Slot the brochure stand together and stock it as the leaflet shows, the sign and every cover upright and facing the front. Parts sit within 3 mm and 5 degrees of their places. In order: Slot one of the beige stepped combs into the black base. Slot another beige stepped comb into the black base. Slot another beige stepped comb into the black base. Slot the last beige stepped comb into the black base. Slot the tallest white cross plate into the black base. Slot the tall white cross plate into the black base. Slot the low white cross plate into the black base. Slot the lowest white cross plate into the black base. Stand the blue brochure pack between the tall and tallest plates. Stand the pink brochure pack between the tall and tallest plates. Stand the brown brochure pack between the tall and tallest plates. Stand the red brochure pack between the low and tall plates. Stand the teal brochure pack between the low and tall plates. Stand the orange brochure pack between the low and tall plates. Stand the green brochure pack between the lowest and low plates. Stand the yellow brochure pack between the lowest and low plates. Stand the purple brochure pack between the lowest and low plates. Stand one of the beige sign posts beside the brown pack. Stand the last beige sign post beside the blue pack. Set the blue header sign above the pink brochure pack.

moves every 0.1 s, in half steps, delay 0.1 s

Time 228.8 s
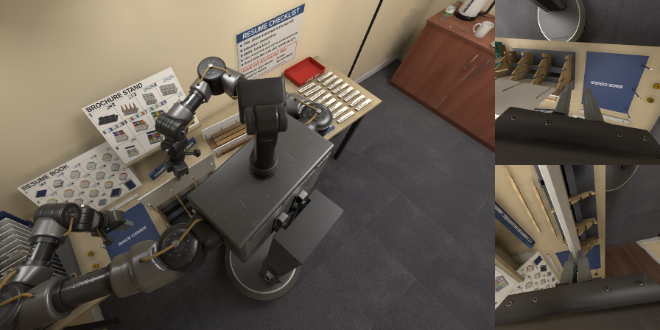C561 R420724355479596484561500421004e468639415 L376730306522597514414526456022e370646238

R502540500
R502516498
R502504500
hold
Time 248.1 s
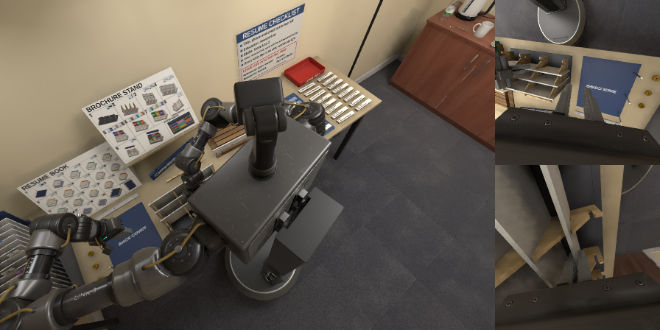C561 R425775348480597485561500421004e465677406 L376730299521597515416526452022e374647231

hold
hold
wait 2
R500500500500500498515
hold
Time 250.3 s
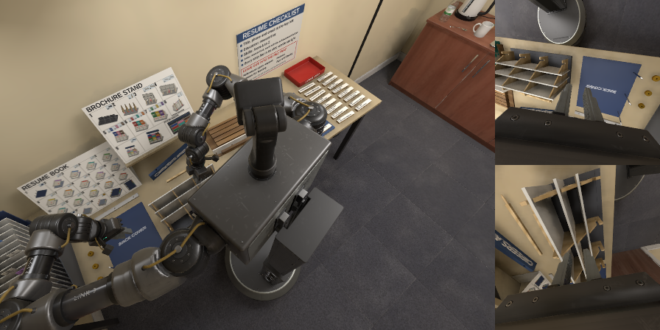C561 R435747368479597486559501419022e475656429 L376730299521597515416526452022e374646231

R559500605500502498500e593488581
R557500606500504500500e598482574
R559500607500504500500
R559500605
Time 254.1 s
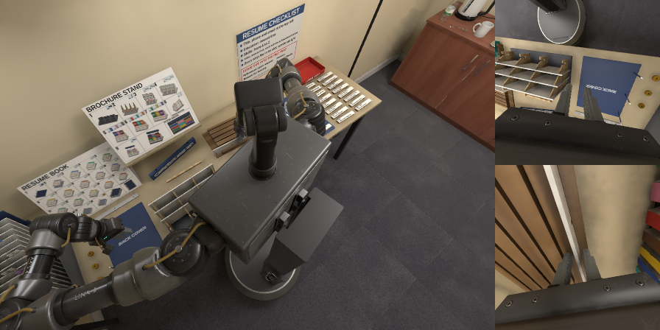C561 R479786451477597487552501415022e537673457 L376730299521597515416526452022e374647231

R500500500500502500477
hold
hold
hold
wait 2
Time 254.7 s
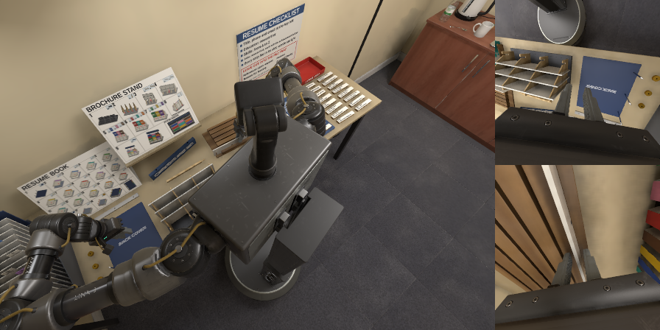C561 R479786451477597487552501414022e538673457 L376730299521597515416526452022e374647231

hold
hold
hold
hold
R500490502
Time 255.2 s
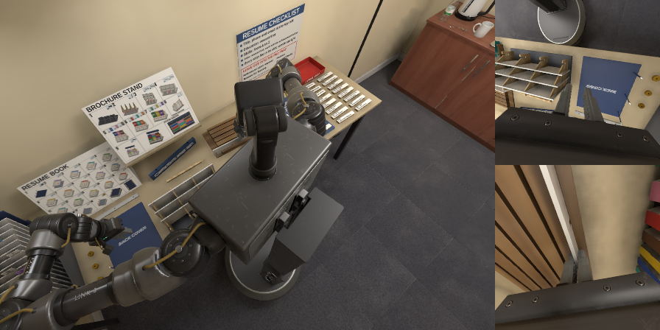C561 R480786450477597487552501414004e537673457 L376730299521597515416526452022e374647231

R500474502
R500442502e515456513
R498412500e523438516
R496392494e529430516
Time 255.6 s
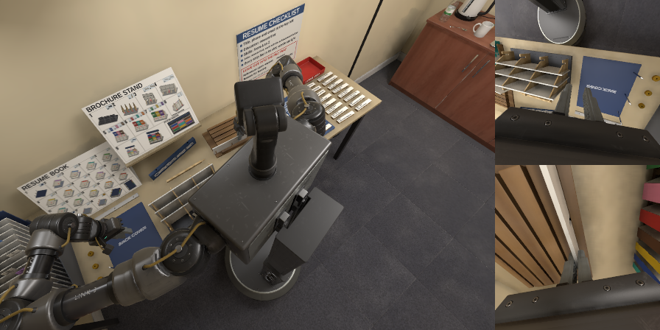C561 R480780451477597487552500414004e539668459 L376730299521597515416526452022e374646231

R495382484e525432512
R485380467498498500500e517432509
R475386446
R468400424500496498500
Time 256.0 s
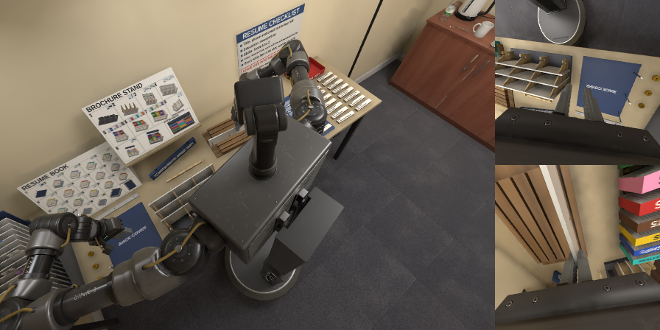C561 R478756447476596487552501414004e545653462 L376729299521597515416526452022e374646231

R460416409500496498500
R453442396498496498500e427470496
R451468390498496500500e407484488
R449488388500496500500e394498483
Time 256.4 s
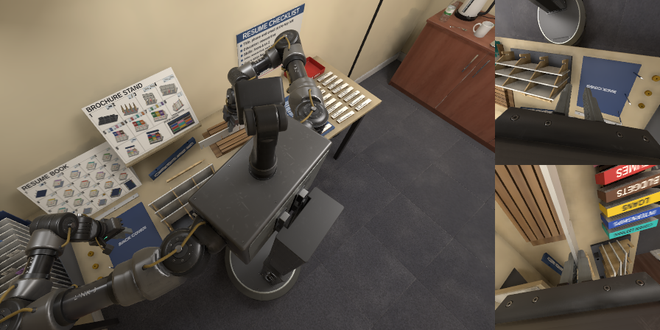C561 R470738429478597487553501415004e536644461 L376729299521597515416526452022e374646231

R451500388500496500500e387506473
R451504388498496500500e385506465
R450504386498496500500
R450502386498496500500
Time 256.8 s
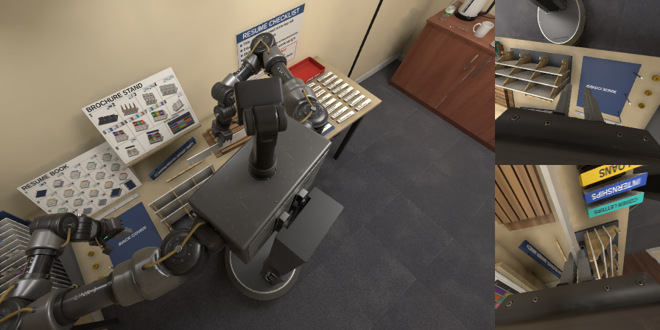C561 R459737404478597486555501417004e512645456 L376730299521597515416526452022e374647231

R450504386500496500500
R449504388500496500500
R449504388500496500500e395504416
R451504388500496500500
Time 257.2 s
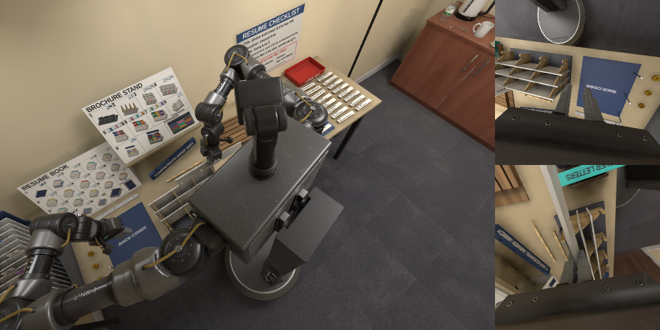C561 R448738380479597485558500418004e487648441 L376730299521597515416526452022e374646231

R453502390
R453504392498496500500
R455504397
R465508419500498502500e453510422
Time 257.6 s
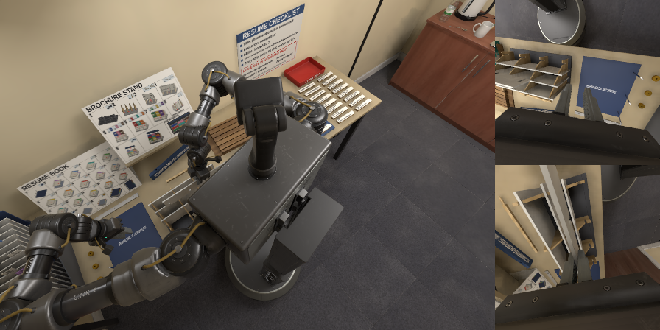C561 R437739355480597485560500420004e468650421 L376730299521597515416526452022e374646231

R473516440500498502500e467508439
R485534469
R495556488
R500576498
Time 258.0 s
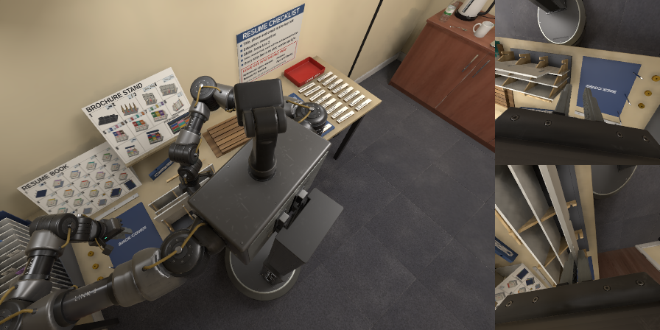C561 R431744341480597485561500421004e460653407 L376730298521597516416526452022e374647231

R502588502
R502580502
R502566502e509546491
R500540500
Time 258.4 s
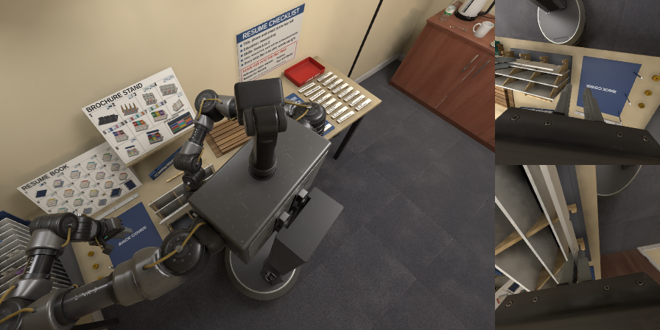C561 R431761341479597484561500421004e462668405 L376730299521597515416526452022e374647231

R500520500
R502508502
hold
hold
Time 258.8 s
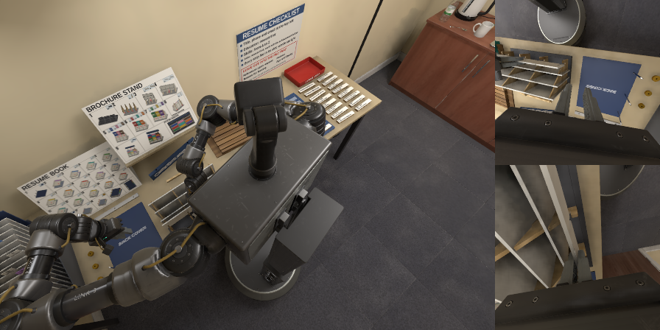C561 R431767341479597484561500421004e463672404 L376730299521597515416526452022e374646231

hold
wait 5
R500504500
R500512500
R502522498
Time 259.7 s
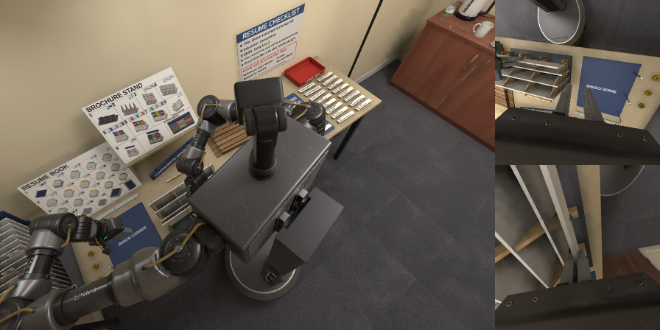C561 R431768341479597484561500421004e463672404 L376730299521597515416526452022e374646231

R500532500
R500536500
R500534500
R502526500e512530497
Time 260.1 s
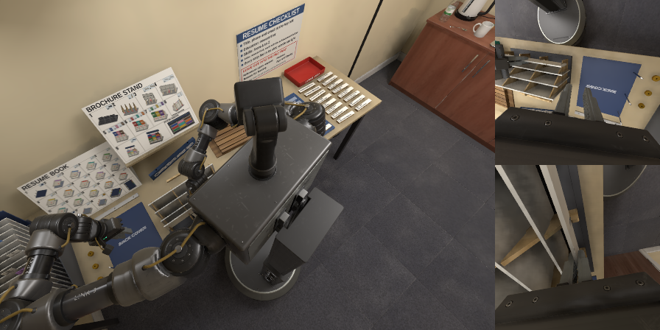C561 R430774341479597484561500421004e464677403 L376730299521597515416526452022e374646231

R500516500e512528501
Re508516501
hold
R502498500
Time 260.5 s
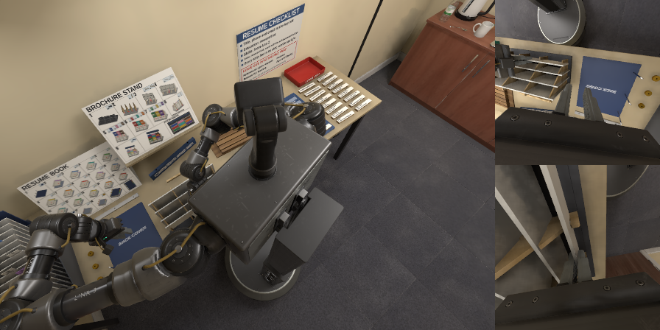C561 R431778341479597484561500421004e466682403 L376730299521597515416526452022e374646231

R502500500500500498500
hold
hold
hold
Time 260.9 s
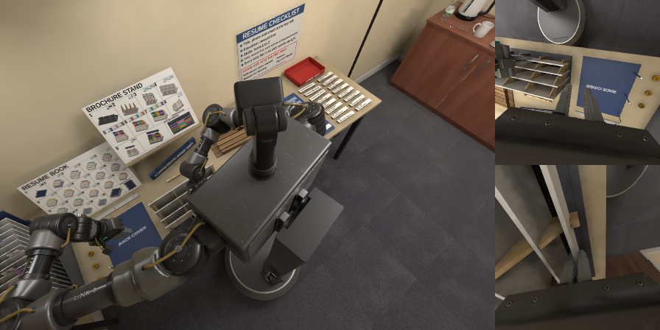C561 R431778341480597484561500421004e466682403 L376730299521597515416526452022e374646231

hold
hold
R502498502
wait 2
R502504502
R502510502
R502520502
R502526502
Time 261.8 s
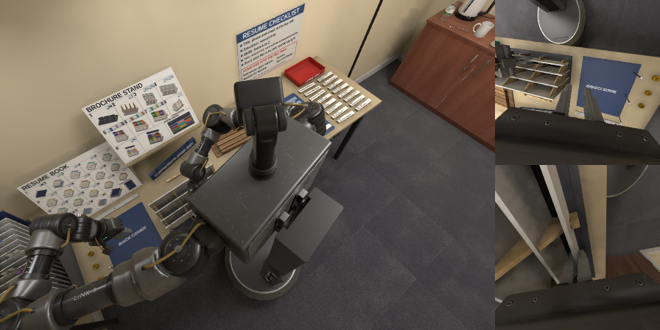C561 R431779341480597484561500421004e467683403 L376730299521597515416526452022e374646231

R502524502
R504514502
R502506502
R502502502
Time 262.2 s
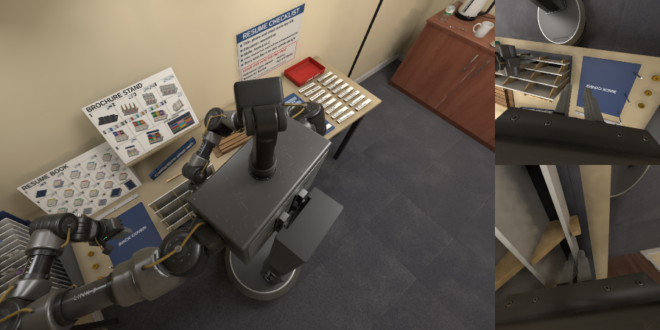C561 R431784341480596484561500421004e468686402 L376730299521597515416526452022e374646231

hold
hold
R502500502502500500515
hold
hold
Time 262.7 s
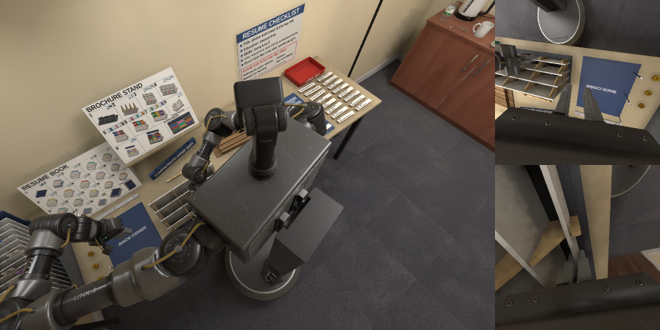C561 R431784341479597484561500421004e468686402 L376730299521597515416526452022e374646231

hold
R500500500
hold
R500496500 L502500502500500500540
R500486500 L505498508500500500540
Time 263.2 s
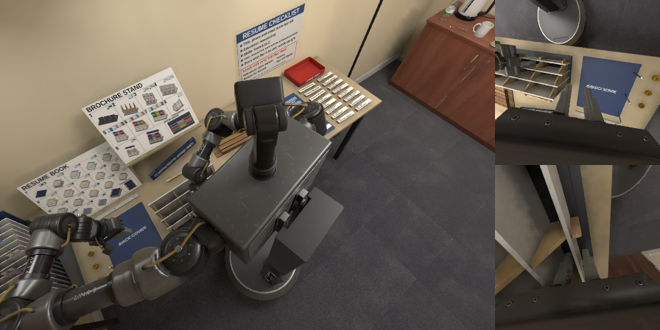C561 R431784341480597485561500421019e468686401 L376730299521597515416526452022e374646231

R500464500 L516494525500500498540
R502436500e485456515 L530490546502500496540
R502412500e482438520 L544486569501500494540
R500396502e482430522 L556482590501500492540
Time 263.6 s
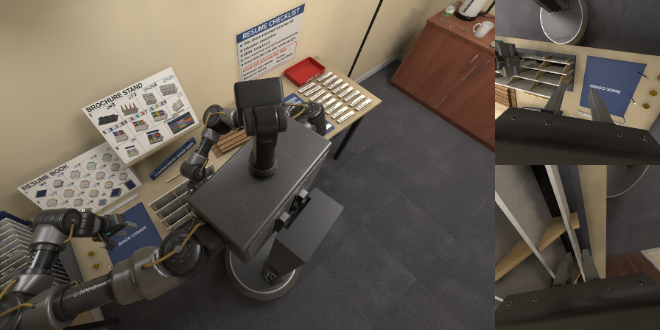C561 R431777341479597485561500421019e466681403 L379729304522596516417527452051e372646235

R504404506500496498510e486432521 L560482599501500490540
R515426513500490498500e496446526 L563480601503500490540
R532452527500476500500e512460543 L563480603503498490526
R552476544500460500500e529474564 L565480603503498490500
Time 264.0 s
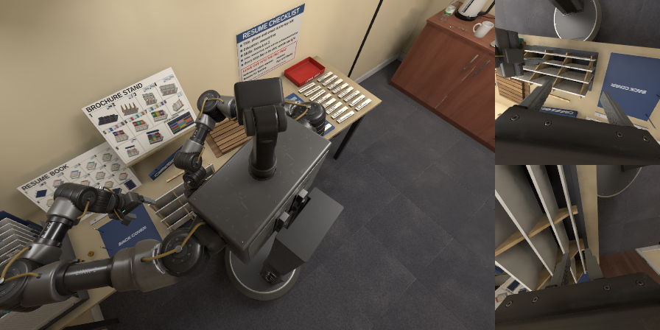C561 R432757342480597484564500423029e463667408 L392725324529594517419533452098e367646253

R571494560500448498500e542482575 L565480603503500490500
R582500571500438498500e555484586 L565478605503500490500
R589500577498434500500e563482583 L565480603501500490500
R591500577498432500500 L565480603503500490500
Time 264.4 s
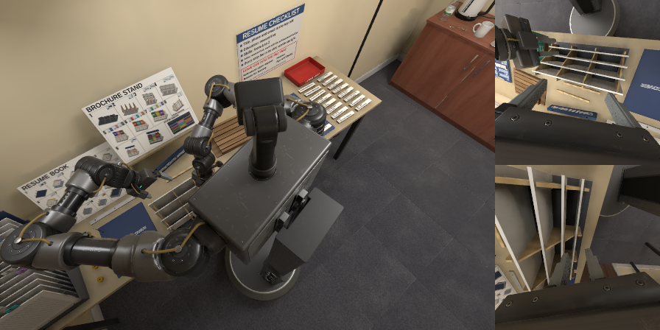C561 R446754355488597478588500452029e472662424 L405720347536592519422540452110e366647275

R591500577500432500500 L565480601503500490500
R593500579500430498500 L565480603503500490500
R591502579500432498500e563476555 L563480601503500490500e534498598
R591504581500432500500e560474547 L563478603503498490500e540496593
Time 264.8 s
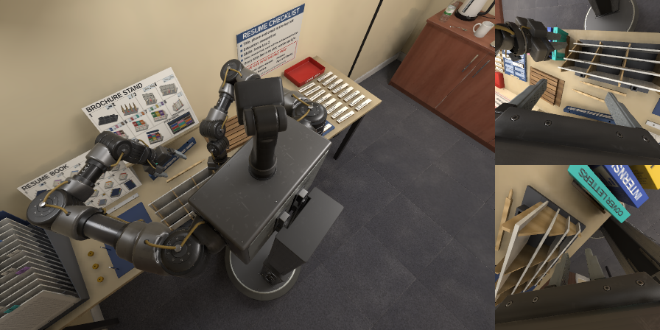C561 R466754372500597474600500501029e487658440 L419716370543588520425547453110e371648298

R584512573500436500500 L563478601503498490500e542500591
R578526568500440500500 L565480601503500490500e551502588
R561540553500454500500e554538524 L558482592503500492500e551496580
R539550535502470500500e539552511 L546486574503498494500e541496559
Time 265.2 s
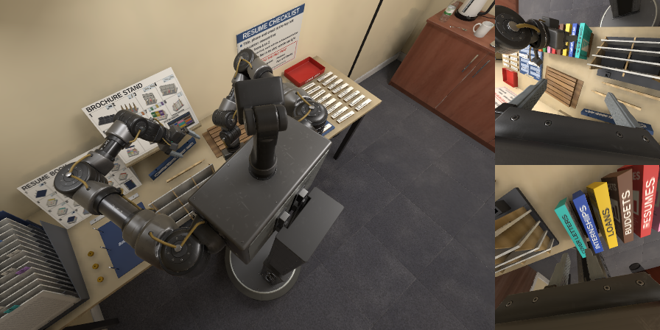C561 R485757388512597477588501548029e500655449 L433712392550584521430553453110e381647319

R522544518502484498500 L533488553504498496500
R506530505 L516492529
R498514498500498500500 L505496510502500498500
R498504498
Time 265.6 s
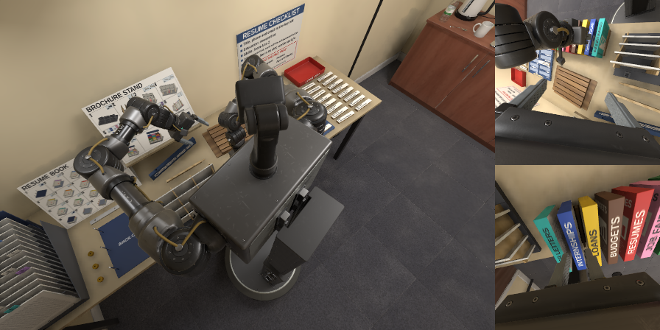C561 R491766393516596479580500560029e505663451 L441709405552582523432556453110e388646329

L500500500
hold
hold
hold
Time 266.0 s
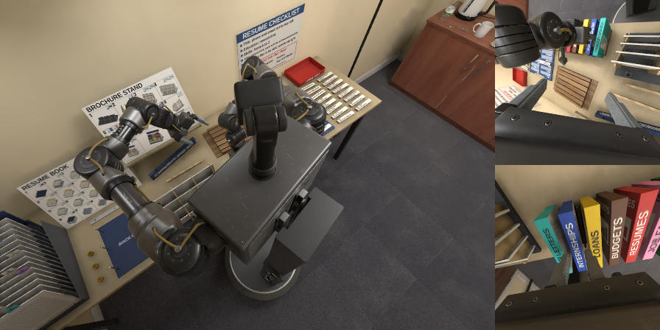C561 R490766393516596479580500560029e506664451 L441709405553582523432557454110e388647329

hold
hold
hold
hold
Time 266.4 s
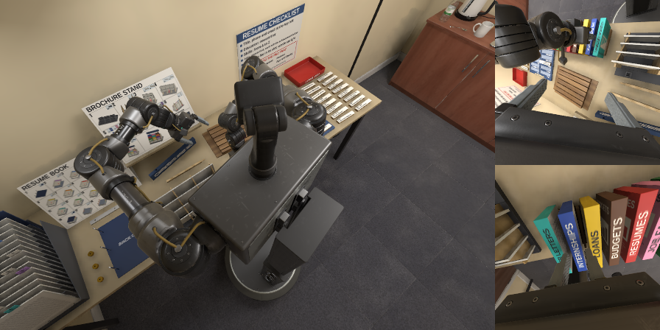C561 R490766393516596479580500560029e506664451 L441709405553582523432557454110e388647329

R498500500
hold
hold
hold
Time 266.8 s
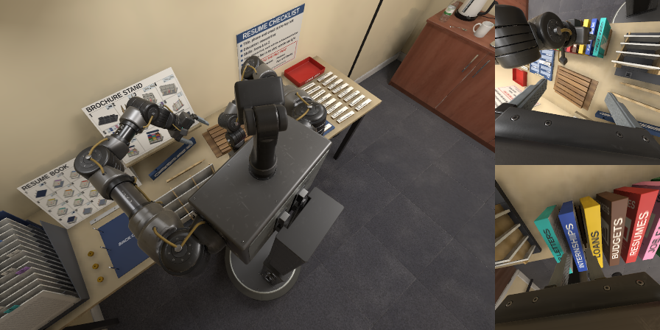C561 R490766393516596479580500560029e505664451 L441709405553582523432557454110e388647329

R500510496
R501522492502500500500
R505538490
R507546489
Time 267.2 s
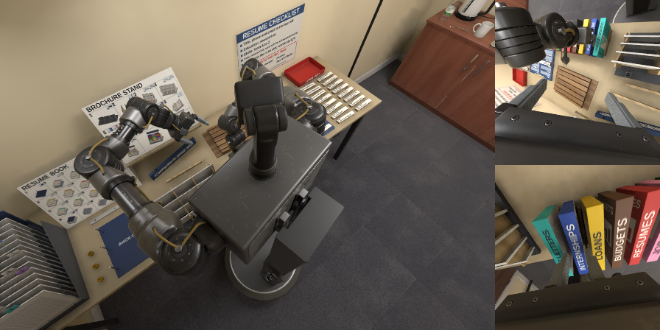C561 R490770392516597480580500560029e504666450 L441709405553582523432557454110e388647329

R507540491
R505526494
hold
R500504498
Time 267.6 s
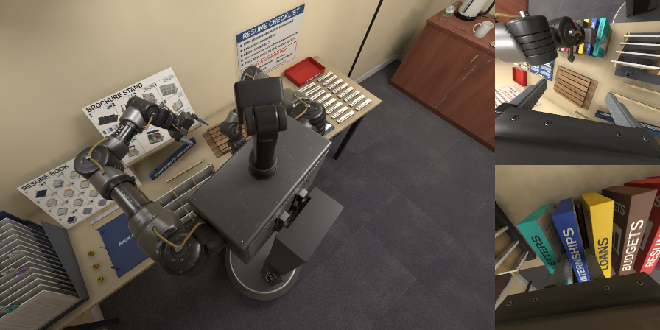C561 R491777390516597480580499560029e505673448 L441709405553582523432557454110e388647329

hold
R500500500500500500470
hold
hold
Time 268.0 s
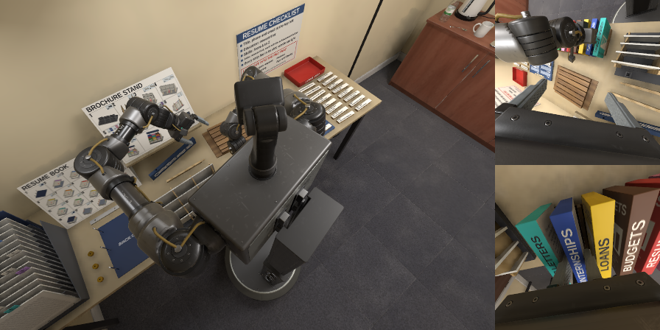C561 R491777390516597480580500560024e505673447 L441709405553582523432557454110e388647329

hold
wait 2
R500492500
R500478500
R500448500
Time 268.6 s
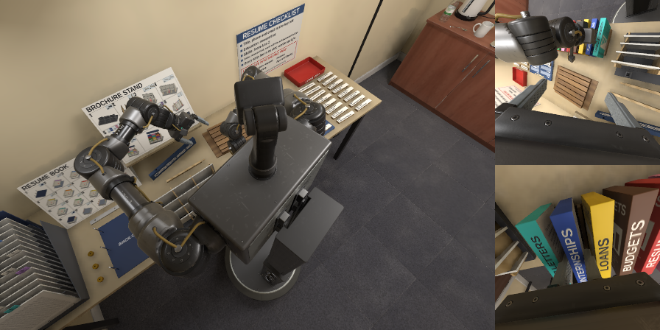C561 R491777390516597480580500560023e505673448 L441709405553582523432557454110e388647329

R500420500e495440514
R498402498e493422517
R498396500500498502500e495416512
R493412507504490506500
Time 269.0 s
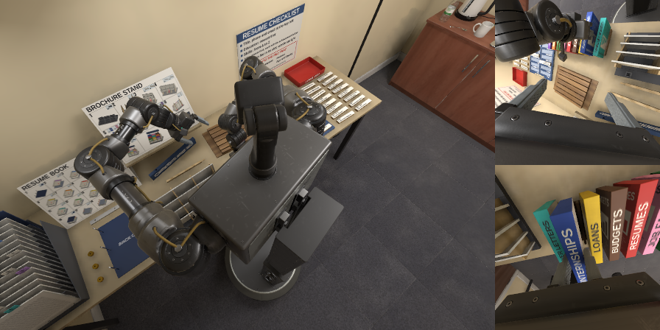C561 R491762391515597480580500560023e504661451 L441709405553582523432557454110e388647329

R485434513507482511500
R470454523510468523500
R456462532513454535500
R447464539512444545500
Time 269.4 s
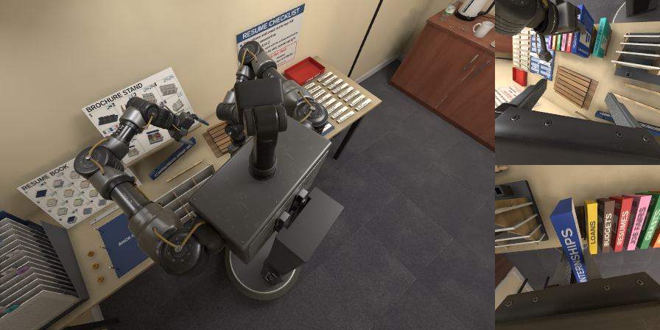C561 R488746394508599486570504571023e503648452 L441709405553582523432557454110e388647329

R443462539508440551500
R443460537504438552500
R443458535498438552500e642518538
R445458533490440551500e653526527
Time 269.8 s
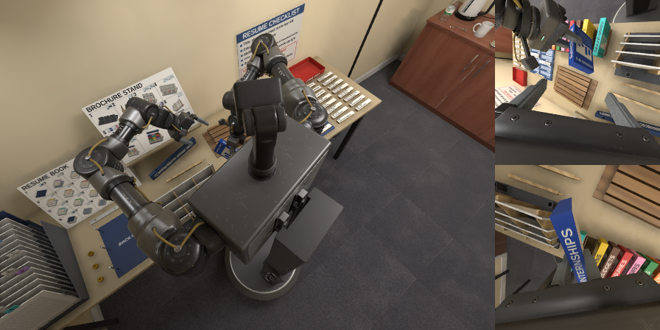C561 R475738402477597489528517594023e519646458 L441709405553582523432557454110e388647329

R446456531486442549500e636524515
R454460526484450544500e599520504
R461468519485460535500e558516499
R475478512490476523500e526508498
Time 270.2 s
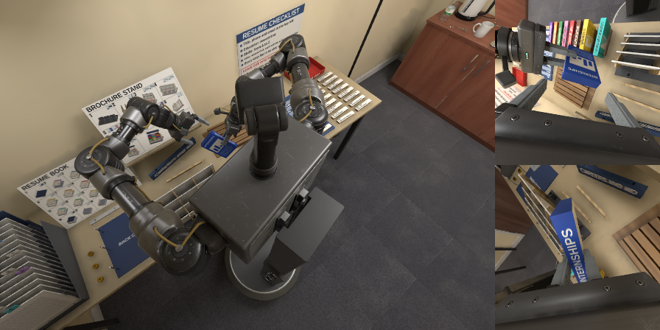C561 R464730408455582466479527594023e545650462 L441709405553582523432557454110e388647329

R488488505493488511500
R496496502496496504500
R500498500
hold
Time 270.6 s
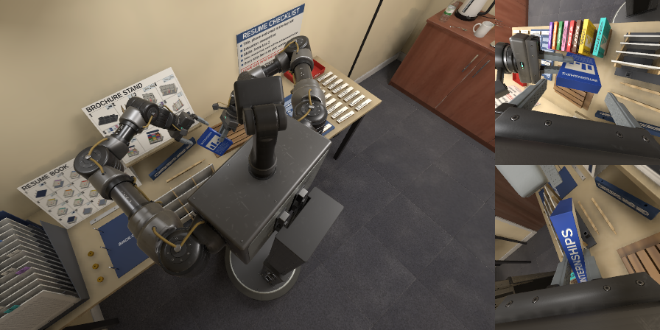C561 R461727410451575456464529589023e549651462 L441709405553582523432557454110e388647329

hold
hold
L496504502502500496500
L493510509505500488500
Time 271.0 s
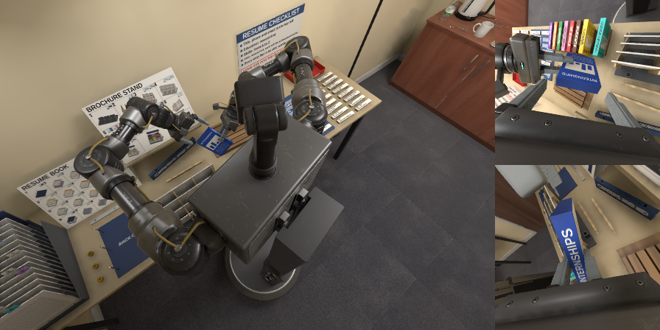C561 R461727410451575456465529589023e549651462 L441709405553581523432557454110e388647329

L487518517510502475500
L484524523513502467500
L484520519512500473500
L489512511507500483500
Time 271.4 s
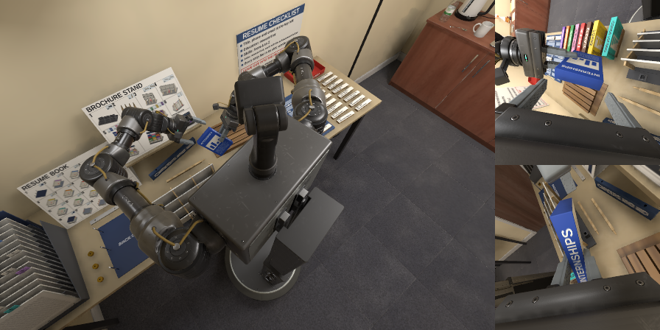C561 R461727410451575456465529589023e549651462 L438714409567568528444572459110e387655327

L496504504
L502500502502500498500
hold
L500500498
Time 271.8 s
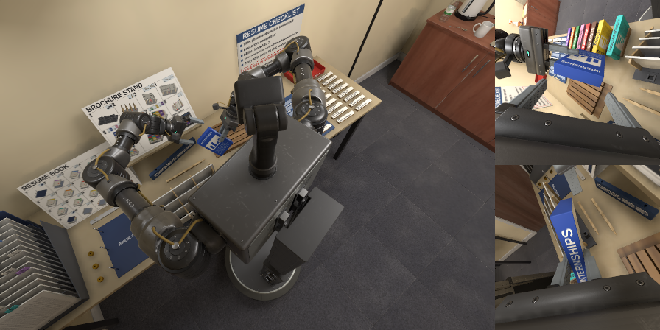C561 R461727410451575456465529589023e549651462 L437714411571564530448576461110e388658327

hold
hold
R500496502500502494500
R502494506499506484500
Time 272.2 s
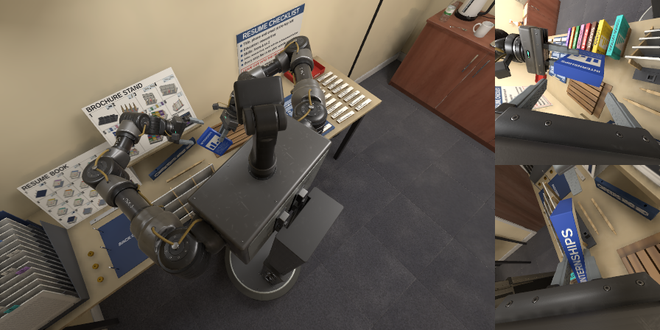C561 R461727410451575456465530589023e549651462 L437714410571564530448576461110e387659326

R503492512498512470500
R503490518499518460500
R503490514499516464500
R503492508498510476500
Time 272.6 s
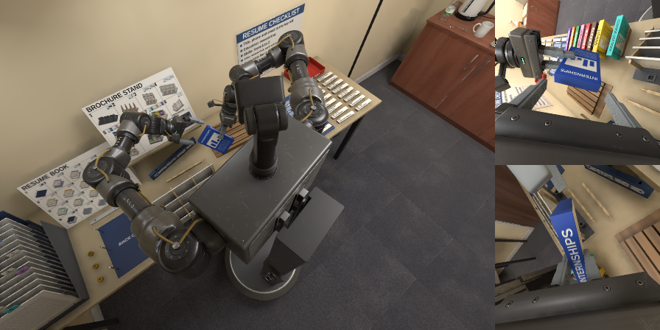C561 R462725413466585459482537591023e541646462 L437714411571564530448576461110e387659327

hold
hold
R502498500
R500498500500500500500
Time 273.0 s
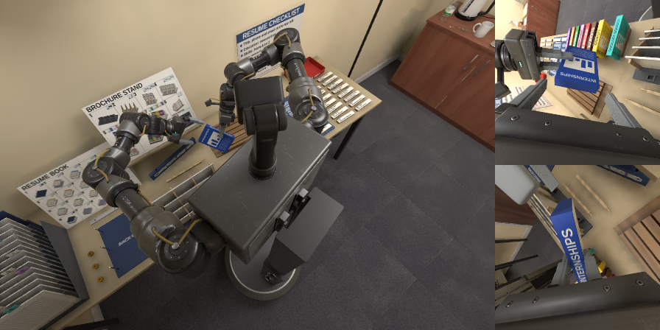C561 R462725413471587459487539591023e537643461 L437714410571564530448576461110e387659326

hold
hold
hold
hold
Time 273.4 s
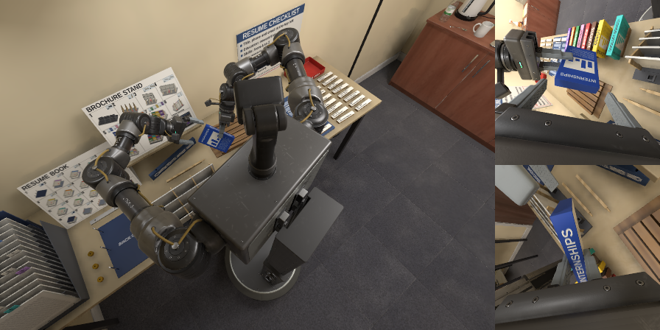C561 R462725413471587459488539591023e537643461 L437714410571564530448576461110e387659327

hold
hold
L502496500502502496500
L504490500505504492500
